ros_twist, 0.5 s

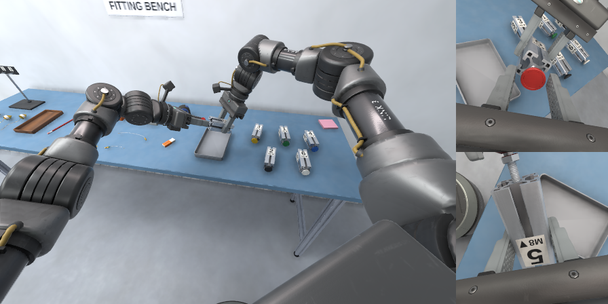R 660 -269 980, 8 44 -89, 100 2 10, 40. L 655 -188 1029, 6 -86 -50, -96 -19 21, 40. Camera 125 -36 1397, 65 -31 -69, -43 -90 0

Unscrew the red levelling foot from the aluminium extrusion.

right_twist: {linear: {x: 0.000, y: 0.000, z: 0.000}, angular: {x: 0.00, y: 0.00, z: 0.00}}
right_gripper: {position: 0.000}
left_twist: {linear: {x: 0.000, y: -0.001, z: 0.000}, angular: {x: 0.14, y: -1.95, z: -1.12}}
left_gripper: {position: 0.040}
